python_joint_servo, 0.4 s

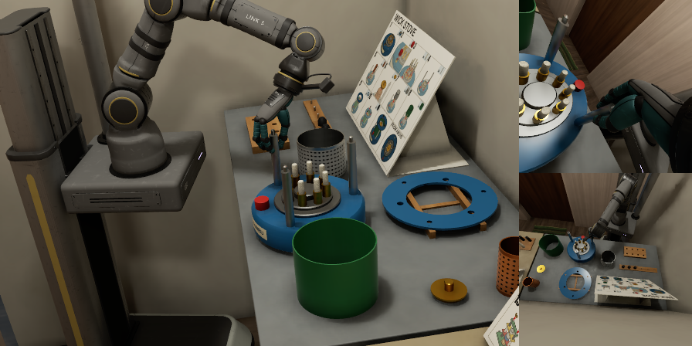R joints -8 25 -21 91 -19 91 134, 410 -137 150, 0 0 -100, -80 -60 0, 11, tips 13 26 104, 20 49 105, 5 50 105. Torso joints 487. Base. Camera 605 -1354 734, -17 87 -46, 99 13 -10
arm.servo_j([-0.135, 0.432, -0.361, 1.581, -0.327, 1.595, 2.342])
arm.gripper.move(0.011)
arm.move_thumb(0.013, 0.026, 0.104)
arm.move_index(0.020, 0.049, 0.105)
arm.move_middle(0.005, 0.050, 0.105)
torso.move(0.487)
base.move(0.000, 0.000, 0.000)

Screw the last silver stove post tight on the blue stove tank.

arm.servo_j([-0.202, 0.139, -0.305, 1.959, -0.658, 1.173, 1.921])
arm.gripper.move(0.018)
arm.move_thumb(0.013, 0.023, 0.104)
arm.move_index(0.020, 0.053, 0.105)
arm.move_middle(0.005, 0.053, 0.105)
